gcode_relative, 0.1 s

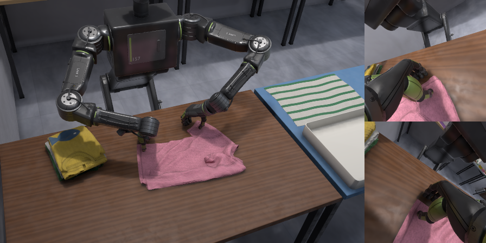R 361 -99 16, -1 1 -100, -99 17 1, 43, tips 15 18 124, 21 76 125, 4 76 125, -13 76 122, -28 79 109. L 315 153 16, -2 -1 -100, 84 55 -2, 41, tips 16 -19 124, 21 -75 125, 4 -75 125, -13 -76 122, -27 -77 109. Base. Camera 1398 -394 1138, -67 30 -68, 36 93 6

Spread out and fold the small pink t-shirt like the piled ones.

T1 G91 G1 X0.0 Y0.0 Z0.0 A0.0 B0.0 C0.0 S38.1
T1 M100 (thumb) 0.0 1.7 0.0
T1 M100 (index) 0.0 -0.9 0.0
T1 M100 (ring) 0.0 -2.9 0.0
T1 M100 (little) 0.0 -2.9 0.0
T2 G91 G1 X0.0 Y0.0 Z0.0 A0.0 B0.0 C0.0 S39.0
T2 M100 (thumb) 0.0 -3.2 -0.3
T2 M100 (index) 0.0 1.1 0.0
T2 M100 (ring) 0.0 3.2 0.0
T2 M100 (little) -0.1 3.4 0.0
